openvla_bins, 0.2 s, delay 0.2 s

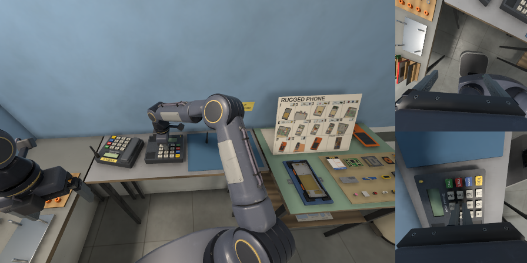R -159 76 816, 0 69 72, 5 72 -69, 6. L -333 183 396, 0 69 72, 93 -25 25, 110. Base. Camera 702, 0 -69 -72

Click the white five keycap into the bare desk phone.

128 131 131 128 128 128 18 128 128 128 128 128 128 255 128 128 128
